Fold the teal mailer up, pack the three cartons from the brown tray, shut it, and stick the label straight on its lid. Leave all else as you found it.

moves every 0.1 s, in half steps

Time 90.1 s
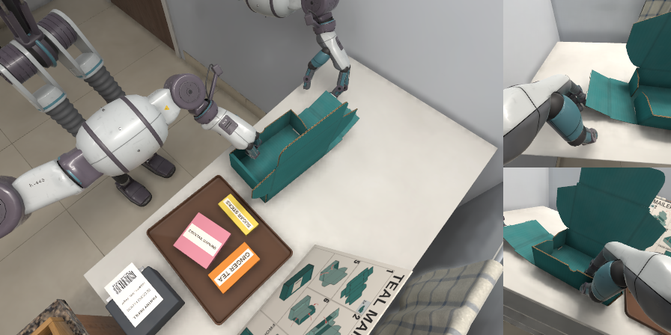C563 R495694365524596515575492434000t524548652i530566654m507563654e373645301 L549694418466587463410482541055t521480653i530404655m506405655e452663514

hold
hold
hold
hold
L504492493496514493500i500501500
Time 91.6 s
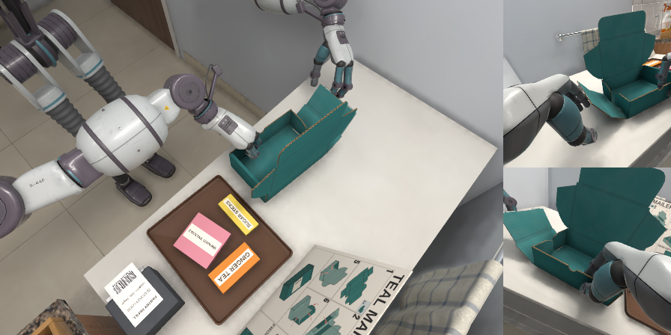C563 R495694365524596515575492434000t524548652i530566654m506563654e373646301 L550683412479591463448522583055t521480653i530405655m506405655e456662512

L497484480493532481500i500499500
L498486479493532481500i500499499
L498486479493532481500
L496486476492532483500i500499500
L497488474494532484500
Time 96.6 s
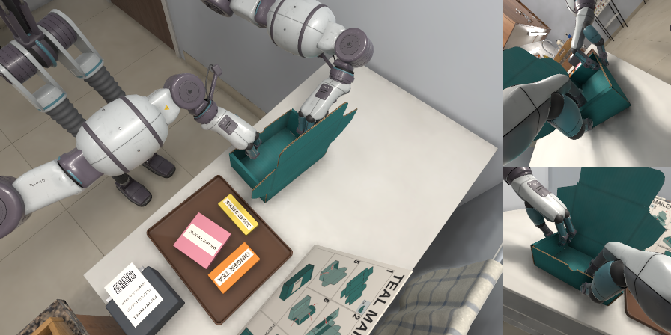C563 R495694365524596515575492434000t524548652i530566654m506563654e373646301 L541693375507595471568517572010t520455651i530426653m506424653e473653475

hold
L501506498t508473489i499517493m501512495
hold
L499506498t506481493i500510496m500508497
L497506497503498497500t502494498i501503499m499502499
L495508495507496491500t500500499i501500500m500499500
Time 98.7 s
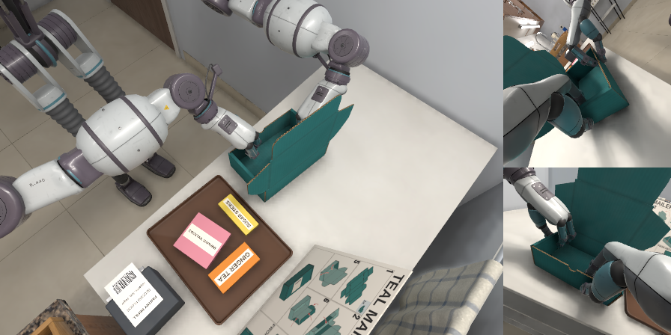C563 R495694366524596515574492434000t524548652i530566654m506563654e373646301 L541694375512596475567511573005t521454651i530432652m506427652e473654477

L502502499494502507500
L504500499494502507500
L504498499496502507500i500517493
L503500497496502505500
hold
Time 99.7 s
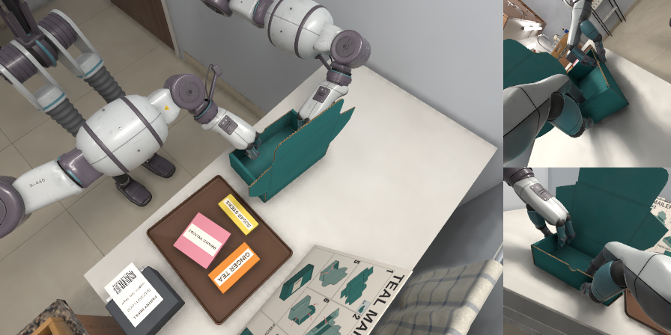C563 R495694365524596515574492434000t524548652i530566655m506563654e373646301 L541694375512596476567510574004t521454651i531431653m505427653e473654476

L497530495518494482500
L499538498514494487500
R499532502 L501542498511496491500
L500542500
L502542501
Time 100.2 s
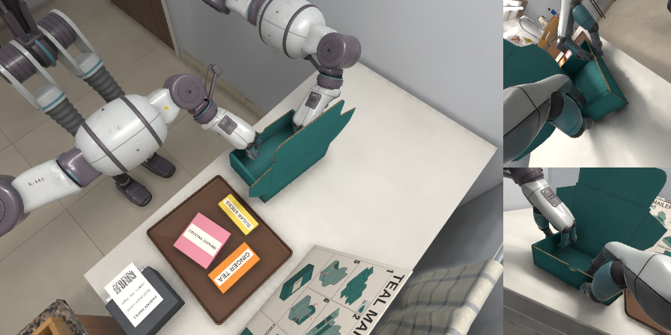C563 R495694365524596515574492434000t524549652i530566655m506563654e373646301 L540695375525596486564495577004t519454651i531432652m505428653e472654478

hold
hold
R499528502t502525490i499482492m501491496
R499524502t500509498i499494498m500497499
R501520502t499500500i499500500m499500500
R501514502t499499500i499500500m500500499
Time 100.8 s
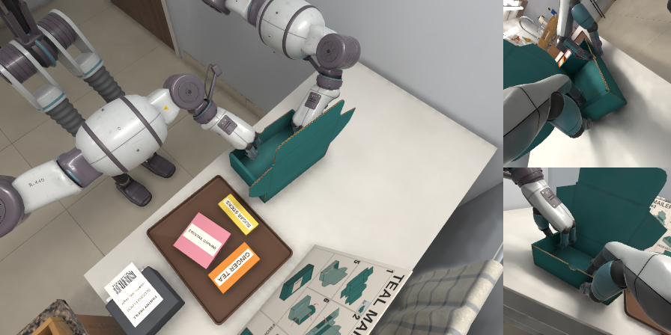C563 R495695365523596515574492434000t525549652i530569655m506565655e373646301 L540696375524596486564495577004t518454651i531432652m505428652e472654479

R504506501i500499499m500500499
R504498501t500498500i500499499
R504492501t500497500i500501499m500501499
R502484499t499493500i500506499m500508499
R502466499t498489501i499510499m501513500e507482490
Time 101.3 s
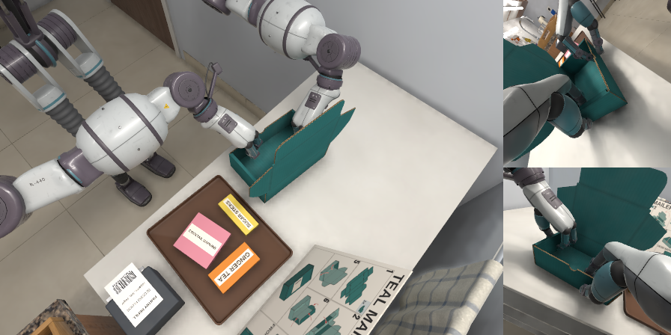C563 R494693366523596515575493434006t524544652i531572655m506569654e373646301 L540696375524596486564495577004t519454651i531432652m505428652e472654479

R505452497t498500501i499501500m500500501e514476487 Lt505477491i499512495m501506498
R511448491498502506500i499501500m500497500e523472492 Lt502492498i499504499m500502500
R516458486498504514500t499506500i500501500m500495500e534472499 Lt500501500i500499500m499500500
R531474473496508522500t499506500m500495500e552468509 L504530499501502502500m500499500
R538492463496512530500t500505500e562466518 L504514499499502502500t501500500
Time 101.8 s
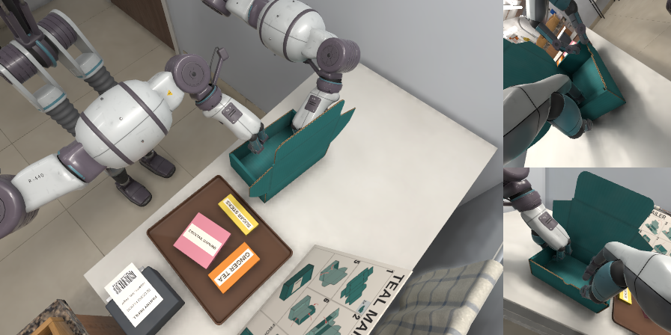C563 R497681362515598512573497432009t521545653i530578654m506570655e381639300 L541698375523596486565495576007t518457652i530432652m505427653e472655478

R538506461495514532500t500505500m500495500e564470525 L502510501499502504500t501500500i500498501m500499500
R535514464494512529500t500505500m500496500 L501510502499502504500t501502500i500496501m500497500
R527532470494508521500t501508497i500494498m500497498 L500508500498502501500t501508500i500489501m500492500
R522544475496506513500t500501500i500499500m500499500 L500506500498502501500t502509500i500485502m500492501
R514562479t500499500i500497500 L498506499499504504500t502506501i500484503
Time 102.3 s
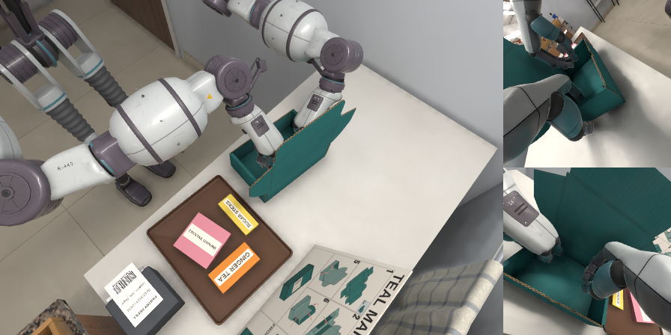C563 R504686353494599508565510425000t522553652i530575653m506564654e393634306 L541698375521596483566498575021t519463652i530424652m505420653e472654478

R513566485t499498501i500499501e499516512 L498504499499504504500i499486503
R509560490500500500500i500497501 Lt501501501i499489502m500500501
R507546491i500496500 L498504499498502501500
R504538495i500495500 L498504499497502503500i500495501
R503532497i500494500 L500498500499502504500t501503500i500495500m500497500
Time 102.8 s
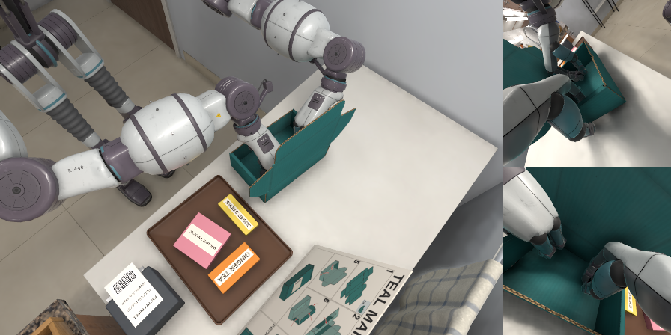C563 R507699350493599508565511425000t521551653i530571655m506565655e393638308 L541698374518596481568502573032t521466653i529410655m505418654e472654477

R503524497i500495500 L500480500499502502500i500497500
R498524499i500496500 L501458502498502501500i501504500
Rt501505499i500501500m500499499 L509438507493504509500t500501500i501507500
Ri500501500 L517426513490504514500
L529428523490498520500i500503499
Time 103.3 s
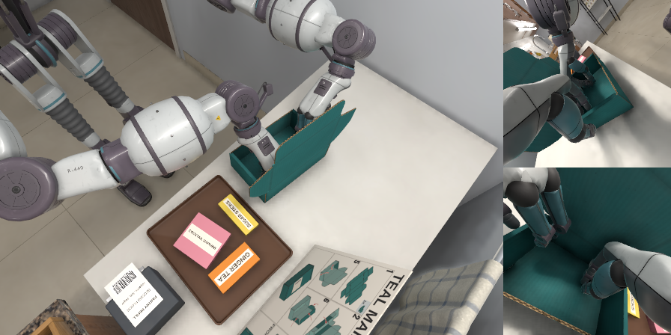C563 R508699349495600508565510424000t521551654i530565654m506564654e392638309 L542685375512596476570509571035t522469653i530413655m505415654e476650477

L538434534491490523500
L545444546498480522500
L551454554502472521500
Rt500504498i500501500 L554460553504470522500
Ri500502500 L550466543504468522500
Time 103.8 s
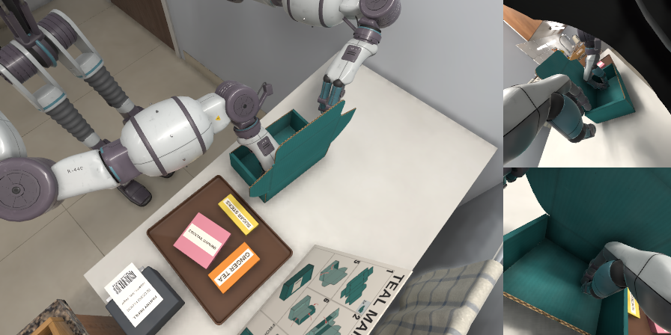C563 R508699349495600508565509424000t521551653i530565654m506564654e392638308 L552669387498597474552523582034t522469653i530415654m505415654e481643480

L544476529506468523500
L535488514506468523500
L529498500505470520500e508490502
L526504491505470520500
Rt500503499 L525506486505468520500
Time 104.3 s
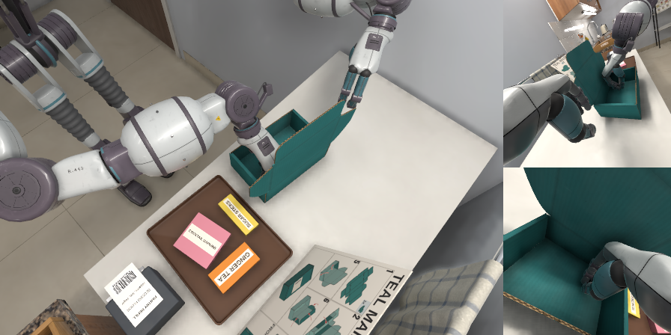C563 R508699349495600508565510424000t521551653i530566653m506563654e392639308 L560666391485596476522527594034t522469653i530415654m505415654e483640480

L525506486505468520500
L522508488505468520500
L522508488505468520500
L520510487505468520500
L519508485503468520500
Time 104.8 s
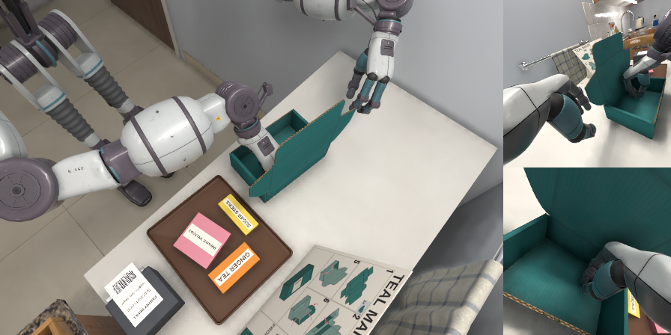C563 R508700349495600508565510424000t521551653i530566653m506563654e392639308 L565667387473593474488523597034t522469653i530415654m505415654e483640477

Ri501502501 L514510481505468520500
L508510479505468520500
L505510474505468520500
L503510474502468521500
L503510474502470521500
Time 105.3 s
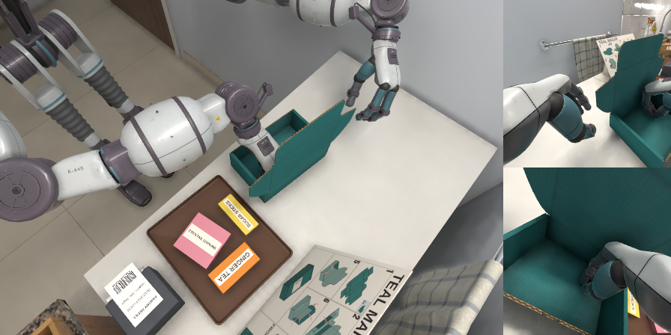C563 R508700349495600508565510424000t521551653i530566653m506563654e392639308 L567668381463588469457514589034t522469653i530415654m505415654e482642476

L503512476505470520500
L503512476505468520500
L501510475505470518500
L502508484503482511500
hold
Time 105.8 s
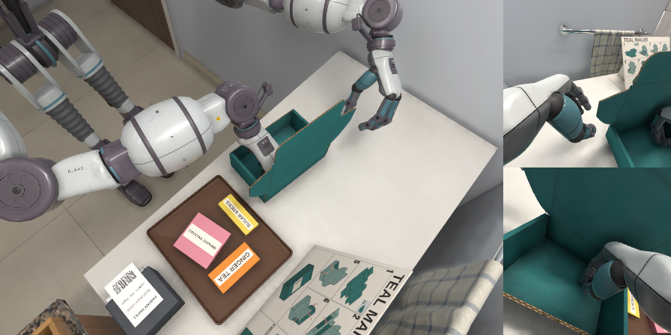C563 R508700349495600508565510424000t521551653i530566653m506563654e392639308 L567670375457582462435502576034t522469653i530415654m505415654e480645475

L502502499500498500500
hold
hold
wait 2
L502506501
L499508502
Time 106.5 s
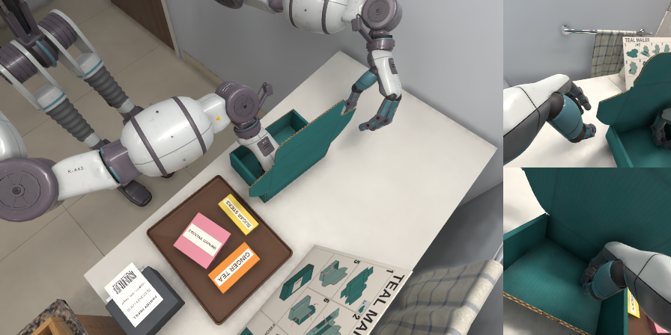C563 R508700349495600508565510424000t521551653i530566653m506563654e392639308 L567670375458582462435502576034t522469653i530415654m505415654e479646475

hold
hold
hold
L479502477498500499500
L459502463496500499500
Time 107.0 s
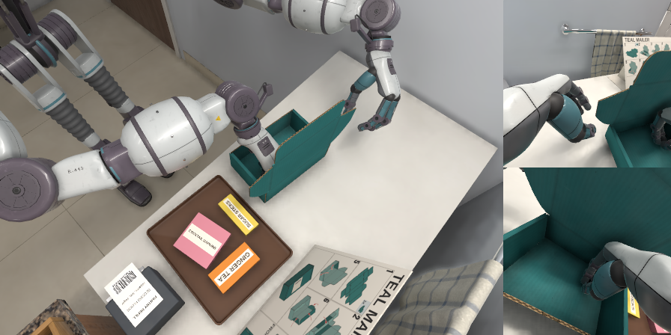C563 R508700349495600508565510424000t521551653i530566653m506563654e392639308 L565670374458582461435502576034t522469653i530415654m505415654e478647475

Ri500502501 L455506483495502496500
Rt502515494i499494498m500496498 L469504520493502494500
Rt504528488i499485494m501492496 L473506544493502490500
Rt505535483i499480491m501489495 L465506548492502485500
Rm501490495 L457510540490508478500
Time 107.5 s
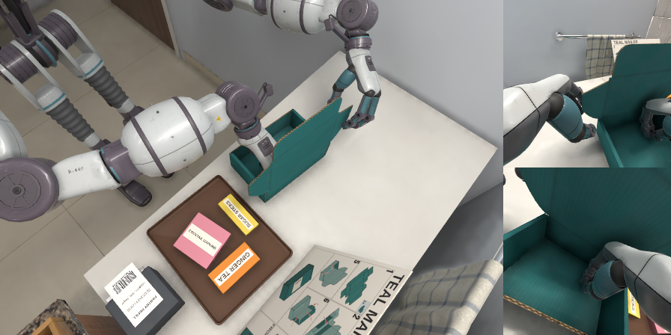C563 R508700350495600508565510424000t520554652i529564653m506562653e392639308 L555671378465583457436512576035t522469653i530414654m505415654e470656486

Rt506534484 L452510528489512472500
L450508508488512469500i500502500
L449504490488508468500i500503500
L453502474491502466500i500504500
L458502465491498466500
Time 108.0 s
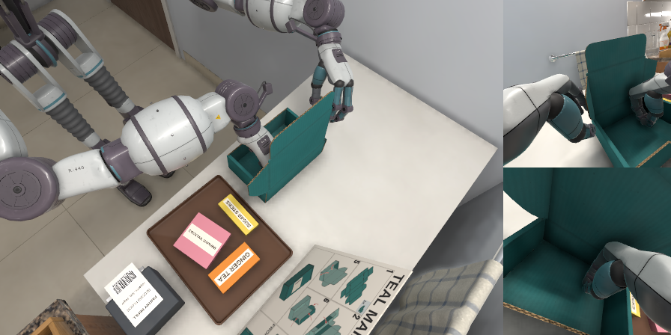C563 R508700350494600508565510425000t518553652i526564652m507561653e392639309 L544672380487586451448536577033t522469653i529416654m505415654e456666498

L461504455493492467500
L466508451495486467500
L476512445496484470500i501498501
L487516442498484472500i501497501
L503516440498486479500i501497501
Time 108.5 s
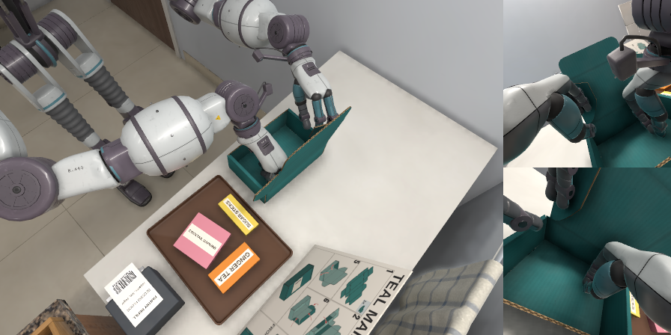C563 R508700350494600508565510424000t518553652i526564652m507561653e392639308 L537673368518583448452554569033t522469653i530417655m505416654e443676494

L513516441500488485500i501497500m501499500
L516514451500490492500
Ri503480491 L510510463502494494500m501497501
Rt507531485i503482492m500492495 L502506492502500499500
Rt505524489i503487495m499495497 L493502519501504504500
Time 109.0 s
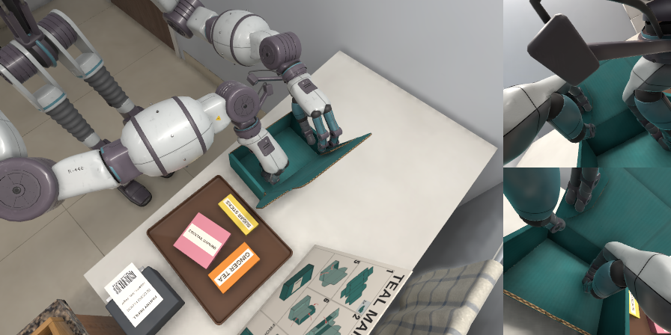C563 R508699349494600508565510424000t519554652i528565653m506562653e392638308 L539675359528582449452558566033t522469653i530416654m506415654e439680484

Rt504516492i502492497m499497498 L485496544500508508500i500497501
Rt503517492 L479492560499510510500t500498500i499501500m500501500
Rt505530485i498484492m501493496 L472490567500508508500t500495500i499505500m499505500
R498518508t506532485i498483492m501492496 L468490568500506506500i500506500
R496508507t505520491i499492496m501499498 L468492560t500496500i500505500m500505500
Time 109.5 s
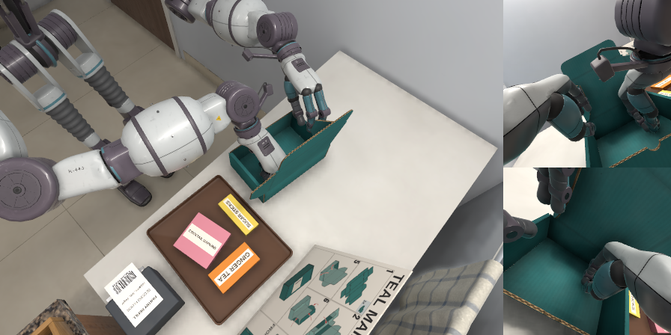C563 R508700350494600508565510424000t519555651i531563652m504561653e392639308 L532672374520583447453555569026t522465653i530419655m506418655e438677501

R494494513t503494499i500509501m500512501 L473492551t500497500i500506500m500505500
R488464521t501476502i499518502m499522502e505486495 L483496537t500496500i500506500m500505500
R477432529t501474503i501519502m500519502e506474487 L492498527i500506500m500506500
R466414530500500500500t500482502i499514501m501513501e499474481 L494502521t500496500i500506500m500506500
R458418523502500499500i498505500m502505500e488482476 L494504519t499496500i500506500m500506500
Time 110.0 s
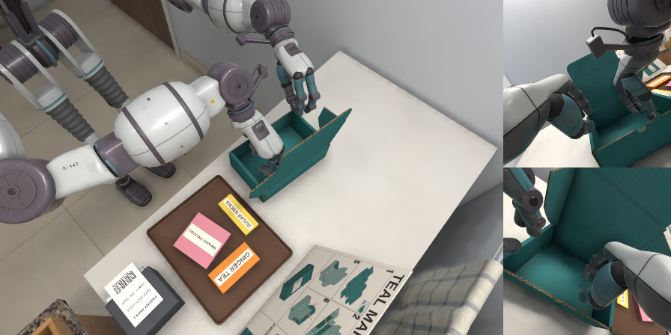C563 R503688355494600508565510424031t521532653i531584654m505583654e393635306 L528671384519583447453555569013t522460653i530428655m506427655e435676511

R454426493507500491500e462486458 L496502513t499496500i500506500m500506500
R450438463509502484500e429490442 L498502508t500496500i500506500m500506500
R444454428515502477500e392496427 Lt500495500m500505499
R443462409518500472500e364498422 L499502498502500501500t500495500
R448472406517500471500e362496431 L498506493506498502500t500495500m500502500
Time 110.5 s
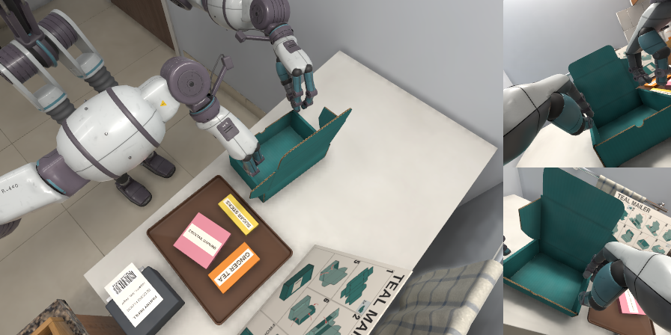C563 R491672344511598517566505425034t521530653i530585654m506585654e372633291 L527671386519583448453554569000t521453653i530435655m506435654e434675513

R457478417516502473500e376494448 L497506489511498505500t500495500
R471486433512502479500e402492464 L499510483518496509500t500496499i500504499m500501500
R482496447509500484500 L498514479526494512500t502485495i499510496m501505498
R489500457508500488500 L498516470531494515500t501487495i499509496m500504498
R492500462507500491500 L497514468533492516500t501490497i500507497m500502499
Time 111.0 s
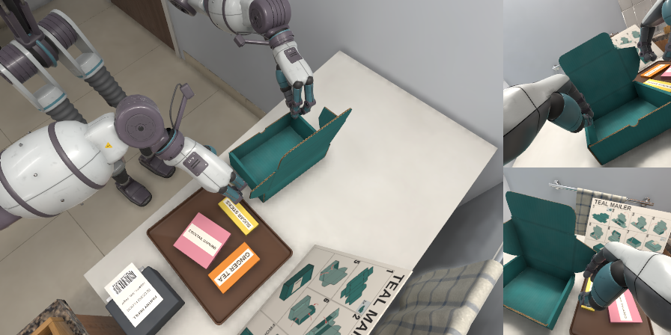C563 R484668328529592526566501425034t521530653i530585654m506585654e348631282 L526674382513592464446537575000t521449653i529436655m506438654e440675504

R495502465507502491500 L495514465535492516500t501497499i501503499m500499500
R497502468505502491500 L495516467535492516500t501500499i501502499
R495504467505500491500 L497516466535494516500
R495502467505500491500 L495518465533494516500t500499499
R499500468505500491500 L499522468529494515500
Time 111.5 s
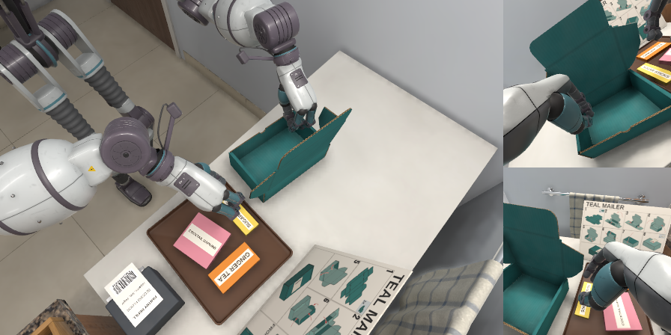C563 R483668319536588530565499424034t521530653i530585654m506585654e339631280 L525678374500600494438505578000t521450652i531436655m506437654e453670487

R502504471505500491500 L499532473526494512500
R509506477504500493500 L505546476519496507500
R515506484504502493500e498500499 L508556479509498505500
R522508488 L508562486504500501500
R526508491502500494500 L510560488
